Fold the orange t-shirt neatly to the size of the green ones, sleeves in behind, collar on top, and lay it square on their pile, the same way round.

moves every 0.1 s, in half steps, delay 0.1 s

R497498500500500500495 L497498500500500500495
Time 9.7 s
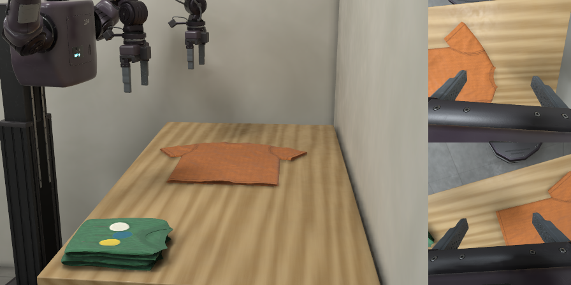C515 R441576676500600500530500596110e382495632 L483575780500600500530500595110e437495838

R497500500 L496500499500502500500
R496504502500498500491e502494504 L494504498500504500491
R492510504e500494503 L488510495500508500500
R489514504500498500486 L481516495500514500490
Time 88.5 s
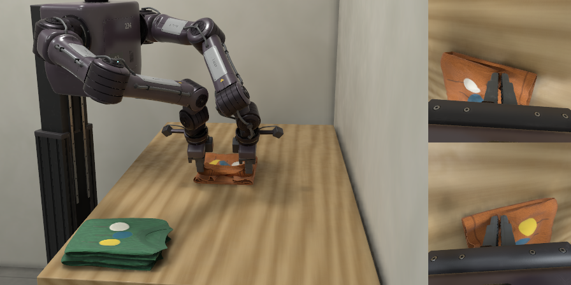C515 R488638674506588546508453588004e434554591 L524638669506589546489546412005e492540695

hold
R499500502
R498500499499500502500 L497500500
R497500495496500502500 L498500496497500500500
R498500493494500501500 L497498495494500501500
R499500494494500501500 L498496496493500499500
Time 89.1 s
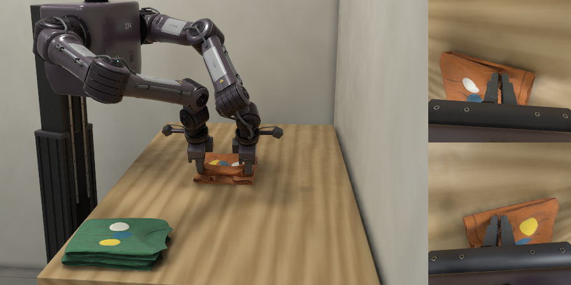C515 R488638673506589545508455589004e435554591 L524639668505589545489545412005e492539696

R498498496494500501510 L498498499494500501505
R497498500494500501505 L499498502494500501500
R497496503494500501514 L497496503494500501514
R499494504 L499492507
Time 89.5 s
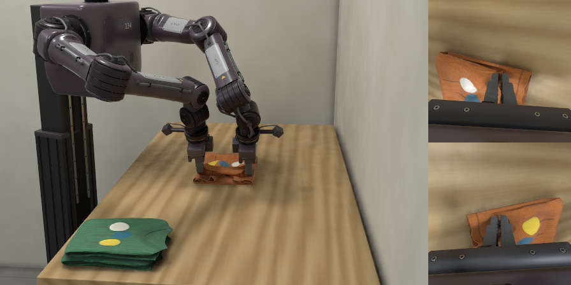C515 R488638672506591541509459591004e436553592 L524638667505591541489541410006e495537698

R499492507497500500521 L498492509497500500515
R501490508496500502500 L498492512494500501500
R502490510494500501515 L498490512494500501509
R503492513 L497490513496500502500
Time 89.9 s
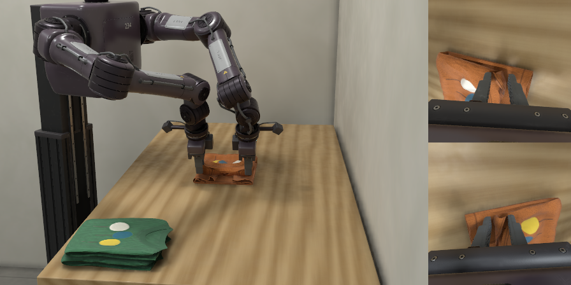C515 R488637673505592539509461592034e438552594 L524637669505592538489539408034e499534702

R501494511496500499509 L497492513496500502509
R501494508494500501500 L499494510494500501500
R501496508493498502500 L498496509493500499500
R502498507490500502500 L497500510492500501500
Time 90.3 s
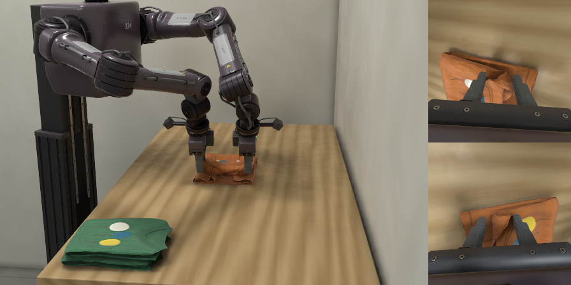C515 R488636675505594535509465593047e441551596 L524636670504594535488535407046e502531708

R501502506486500501500 L495502509487500503500
R501506506483500502500 L496506507482500503500
R502508507479500503500 L496506507479500503500
R503508505476500504500 L495508506477500502500
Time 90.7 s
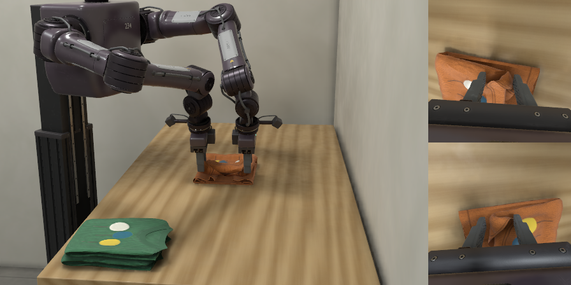C515 R489637676503597525509475596047e447549603 L524637672503597524488524404046e508529718

R502508504475500502500 L495510503475500502500
R502510501477500502500 L495508503476500504500
R502508501480500502500 L496506502479500503500
R501506498485500503500 L494506501485500503500
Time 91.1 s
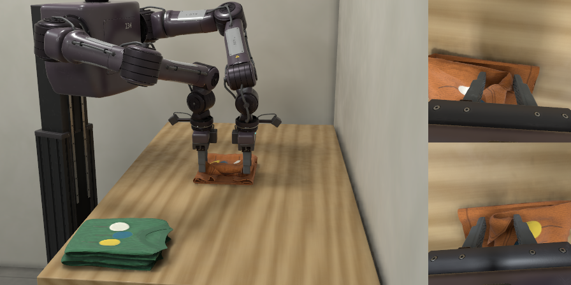C515 R490639677501600507510493599047e455548613 L523639673501600507487507401046e512529731

R500504497489500501500 L494504501489500501497
R499502494493500499500 L495502496494500501496
R498502490497500500497 L496502492497500500508
R497502485497500500500 L496502486
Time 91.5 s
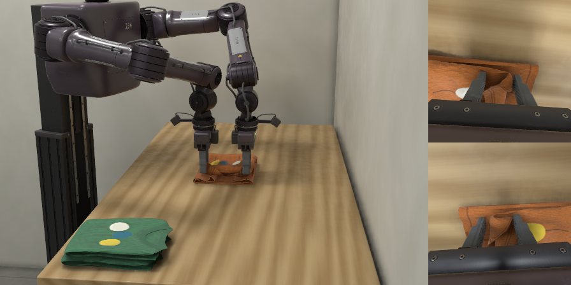C515 R491640677500600500510500600047e456547616 L523640672500600500487499401043e513530735

R497502479 L495500481498500499500
R495500475e494490485 L493498474497500500500
R495500472499500502500 L492500472497500500497e493502474
R493500471 L492500470
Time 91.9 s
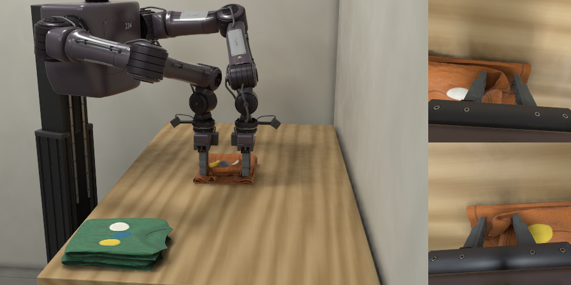C515 R490640672500600498510502600044e455546614 L522640667500600498487498401044e512531731

R493500468 L493498468
R493500465498500499500 L493500468
R494500466 L493500468
R493500471497500500497 L493500468497500500500
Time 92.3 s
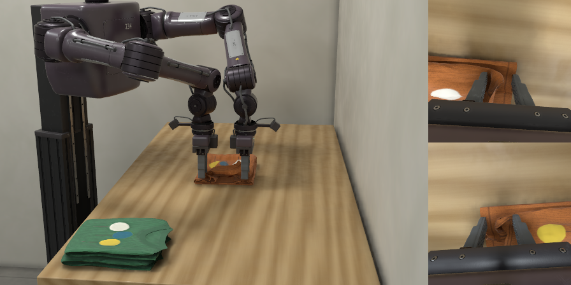C515 R489641665500600498510502600044e452545608 L521641660500600498487498401041e511532724

R492500472 L493500471
R492500475 L496498476
R494500479 L497498479
R496500483 L499498486
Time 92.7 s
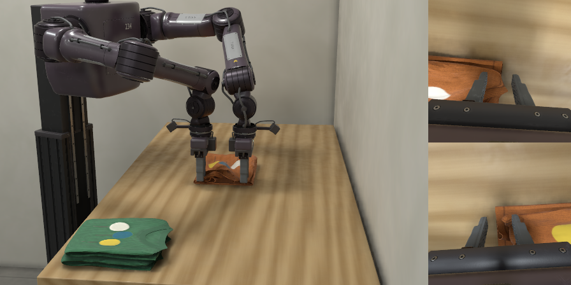C515 R488641659500600497510503599041e450545605 L520641654500600496487496401041e509533720

R498498490 L499498492
R498492496 L500492497
R496484499 L500484500
R494474501501500498503 L502472501501500498500
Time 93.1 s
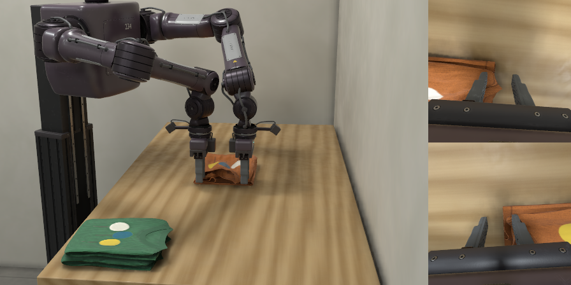C515 R488640657500600497510503599041e449544603 L520640652499600497487497401041e508533719

R493464502503500500500e496468492 L502464501503500500503
R493456502503500500500e503450497 L502458501503500500500
R494454501503500500500e500446497 L502456501503500500504e497490497
R495458503e498450499 L502456501e495480496
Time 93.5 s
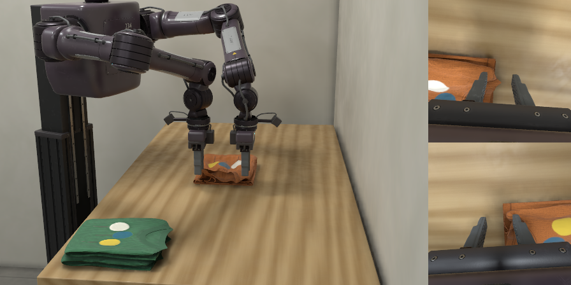C515 R487632657500600498510502600044e448535602 L521632652500600498487498401041e508528719

R495462503e497456500 L502460501503500500500e492470491
R496470502503500500500e497470500 L502470501e494480495
R496480502503500500503 L499482502
R497490500 L499490502
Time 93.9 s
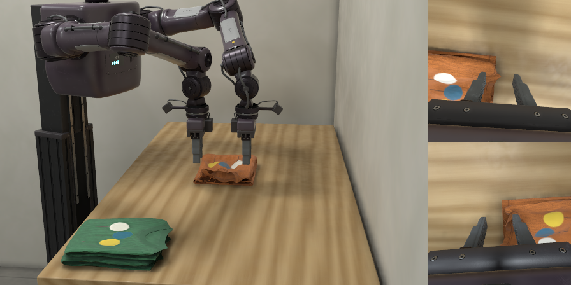C515 R486624657500600500510500600044e447528601 L522625652500600500487500401045e507524719

hold
hold
hold
L496498502
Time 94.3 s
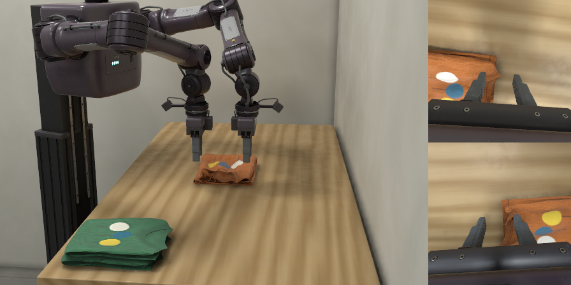C515 R486624657500600500510500600047e447527601 L522624652500600500487500401045e507523719

hold
hold
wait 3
L498498499
hold
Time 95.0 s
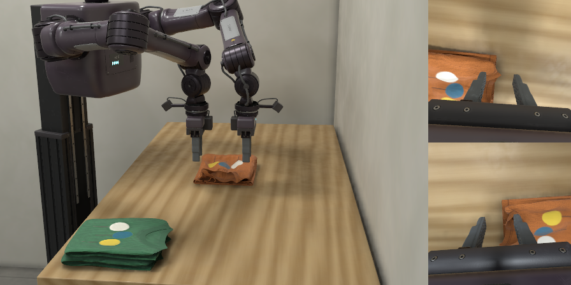C515 R486624657500600500510500600047e447527601 L522624652500600500487500401045e507523719

hold
hold
B498504500
B494516500
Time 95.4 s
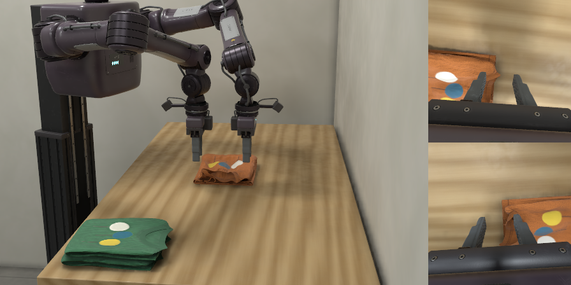C515 R486624657500600500510499600047e447527601 L522624652500600500487500401045e507523720

B488530500
B483540500
B482542500
B486535500
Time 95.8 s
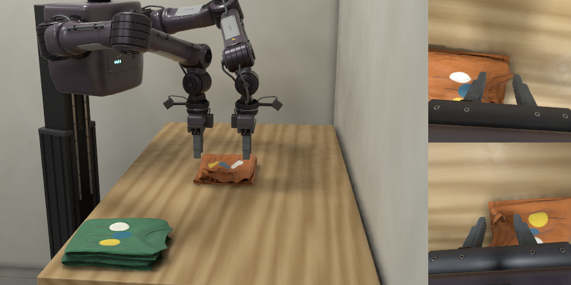C515 R487624672500600501510499600047e448527619 L523624667500600500487500401045e509523737

B492520500
hold
L496504483
hold
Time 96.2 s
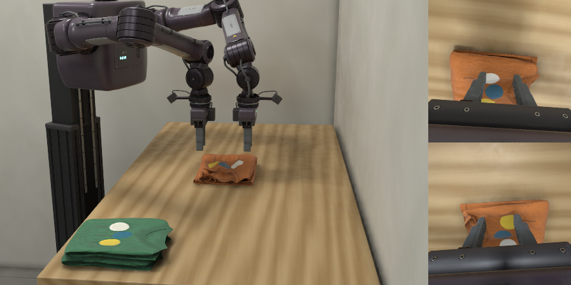C515 R488624680500600500510500600047e448528623 L524624675500600500487500401045e509524741

hold
hold
hold
hold
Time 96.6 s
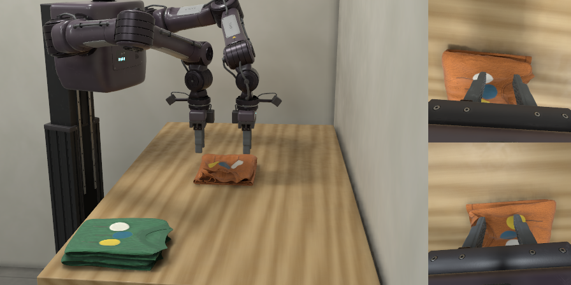C515 R488624679500600500510500600047e448527623 L523624674500600500487500401045e509523742

hold
hold
hold
R498500509 L498500509
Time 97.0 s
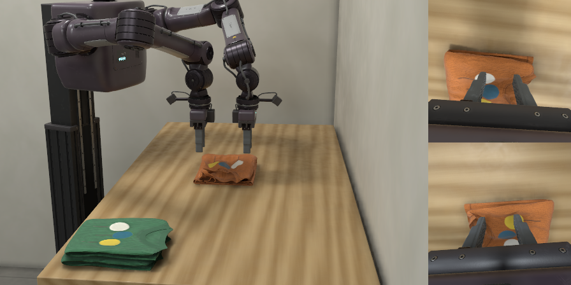C515 R488624679500600501510499600047e448527623 L523624674500600500487500401045e509524741

R500502516497500500500 L502502517497500500500
R504506527494500501500 L504504527494500501500
R506508536494500501500 L506508536494500501500
R506510546494500501500 L508512546494500501500
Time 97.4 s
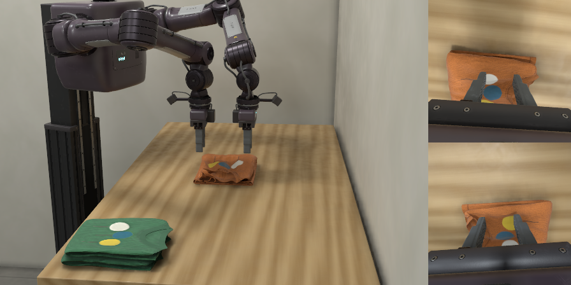C515 R488625683500600498510502600047e453529629 L524625678500600498487498401045e512524748

R505512551492500501497 L509512552492500501500
R505514554492500501500e538492573 L509512555492500501500
R506514555492500501500e534484578 L509514555492500501497
R506514552492500501500e528498570 L508514553492500501497
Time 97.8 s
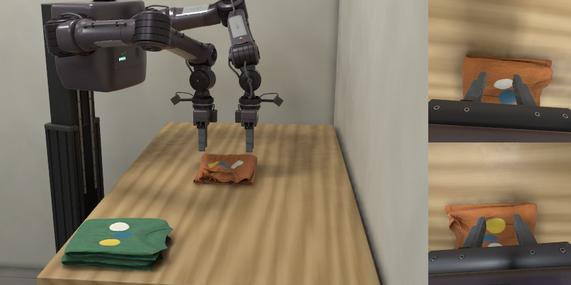C515 R490628694499600492510508599046e460528644 L527628689499600492487492401045e515525762

R506514549492500501500 L506514552493500502500
R505510544494500501500 L507510545493500502500
R503508537494500501500 L506510536494500501500
R502506525 L502506525
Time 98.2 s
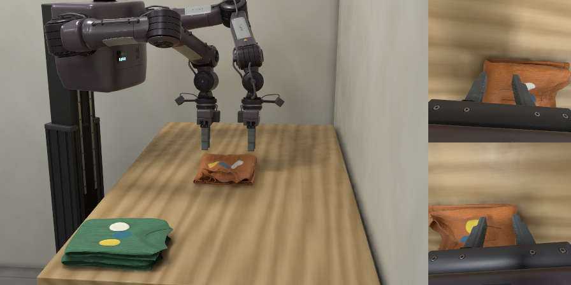C515 R492631705498599487510514599044e464530657 L529631700498599486487486402042e516526775

R498504514497500500500 L502504517497500500500
R499502504
hold
R497498500 L496498499
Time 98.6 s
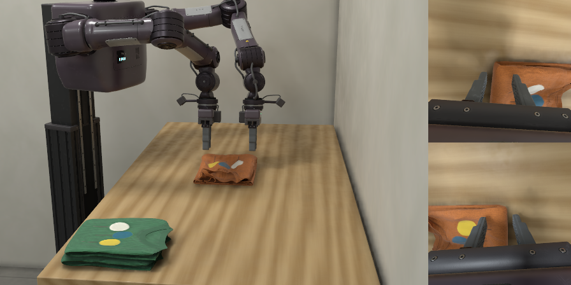C515 R492632708498599484510516598044e465531660 L529632703498599484487484402042e516527778

hold
hold
hold
R497498497
hold
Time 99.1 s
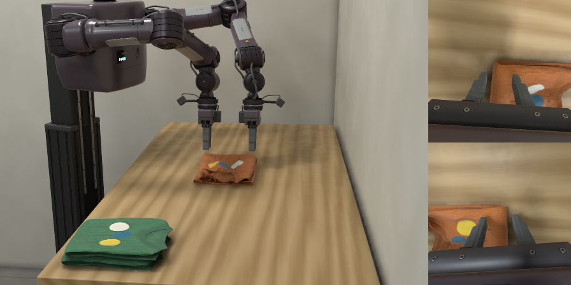C515 R492632708498599485510516598044e465531660 L529632703498599484487484402042e516527778

hold
hold
R497504497 L497502497
R498508496 L495508496
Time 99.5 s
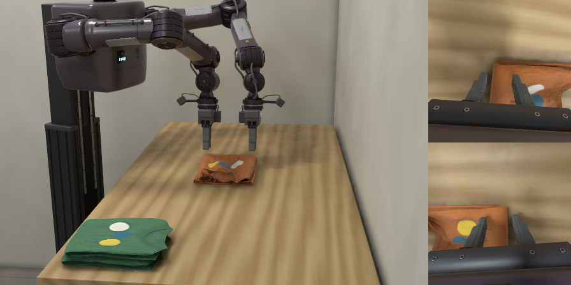C515 R492632708498599485510516598044e465531660 L529632703498599484487484402042e516527778

R499514494 L495516493
R499520494 L495520493e502510478
R498524493 L495522491e502508478
R498526493 L495524491
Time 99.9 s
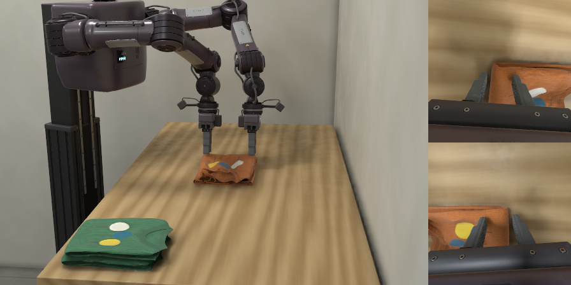C515 R493637707498599484510516598044e465533660 L529637701498599484487484402042e516528775

R498524496 L494524495
R498518496 L495518496
R498514499 L497514497
R497512500 L497512497
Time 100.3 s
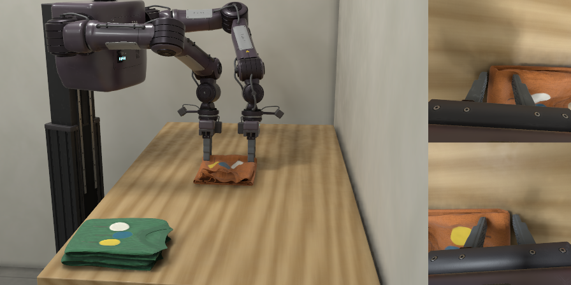C515 R493641706498599484510516598044e465536660 L528641701498599484487484402042e516531773

R497512500 L498510499
R498510499 L497510500
R497506497 L497506500
R497504497 L497504500
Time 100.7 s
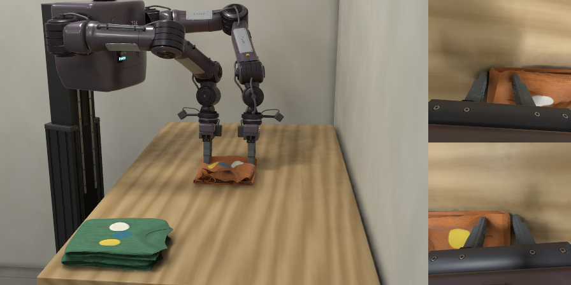C515 R493643706498599484510516598044e465538661 L528643700498599484487484402042e516533772

hold
R498502499
hold
L497502500
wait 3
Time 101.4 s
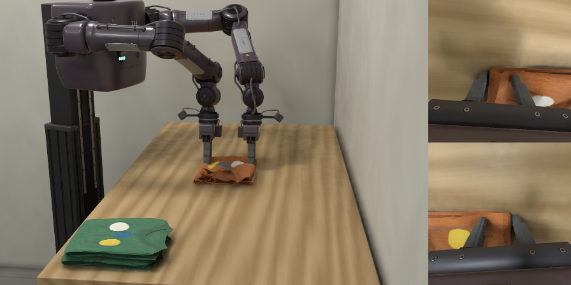C515 R493644706498599484510516598044e465538661 L528644700498599484487483402042e516533772

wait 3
R495502496498500499493 L497502497500500500495
R495502493497500500488 L497502495499500502489
R496502492497500500500 L496500492497500500500
R496502489497500500483 L496502492497500500484
R496500492497498500500 L496502492497500500500
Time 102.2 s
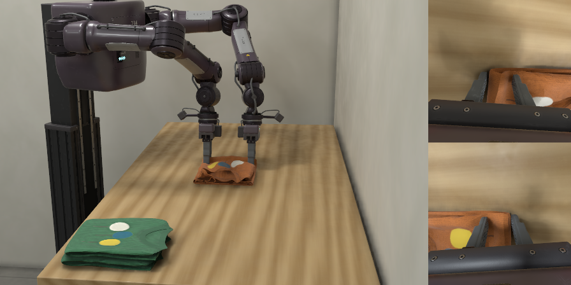C515 R493644705498598482510518598028e465538661 L528644699498598482487482403035e516533772

R495502493496498502492 L497500495497500500490
R497502495494500501500 L495502496494500501500
R497502495496500499494 L497502495494500501495
R496502492497500500500 L497500495
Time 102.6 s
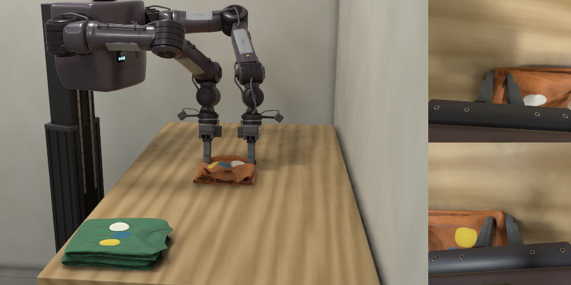C515 R493643704497598478509522597016e466538663 L528643698497598478487478403016e516534774

R496502492497500500494 L497502495497500500494
R496502492497500500500 L498500493
R496502492497500500500 L498500496497500500500
L498502496
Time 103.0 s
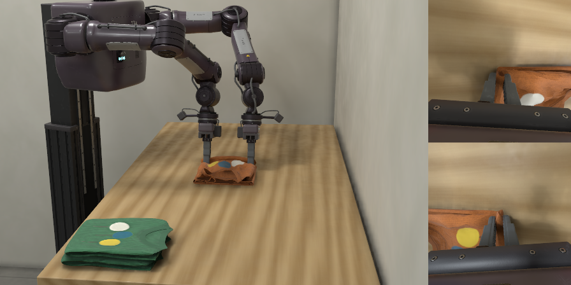C515 R492643703497597476509524597012e466537664 L528643697497597476487476404012e516534775

hold
hold
R497502495500500500496 L497502497500500500495
hold
hold
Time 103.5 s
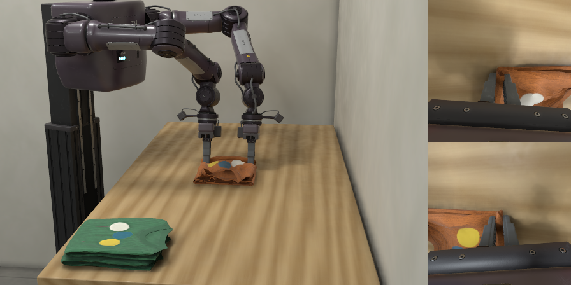C515 R492643702497597476509524597011e466537664 L528643697497597475487475404012e516534775

R497502497
L498502499
L498502499500500500495
L498502499500500500495
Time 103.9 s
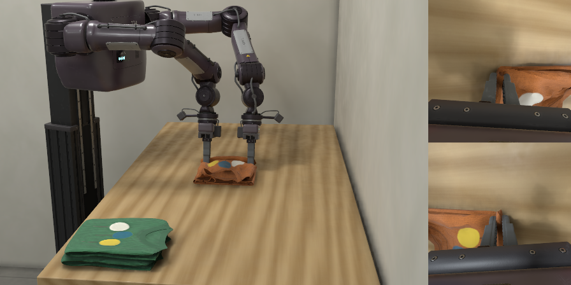C515 R492643702497597476509525597009e466537664 L528643697497597475487475404008e516534775

hold
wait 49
R497498497 L498498499
R498494496 L498492499
R498488496 L498486496
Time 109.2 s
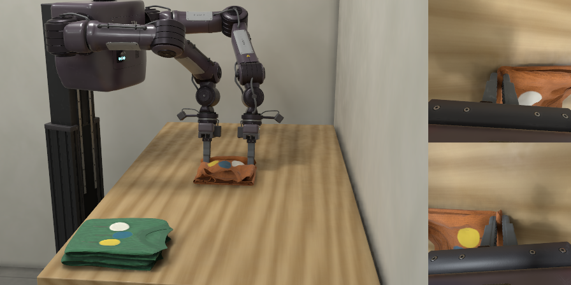C515 R492643702497597476509525597009e466537663 L528643697496597475487475404008e516534775

R495480496 L498478496
R495474496e499478494 L497472495501500498500
R495470496 L495468496
R497468495 L495470496
